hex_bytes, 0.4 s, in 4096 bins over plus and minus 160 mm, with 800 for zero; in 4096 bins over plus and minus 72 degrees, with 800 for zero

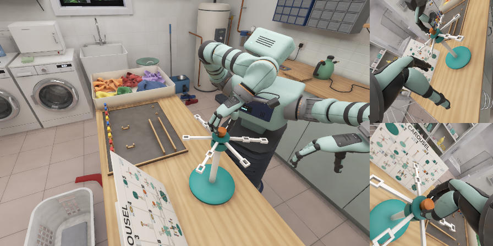R 128 353 432, -1 100 1, -95 0 -30, 29, tips 11 17 105, 18 59 106, 3 60 105. L 333 339 284, 0 100 -1, 97 0 -22, 81, tips 13 10 103, 18 -89 104, 3 -90 105. Base. Camera 647, 1 60 80, 100 -2 0

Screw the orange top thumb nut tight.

7F67EE7FB8038032B58F980E7F88008008238008008237FF8077F67FC800800800000800800800800800800800800800800800800
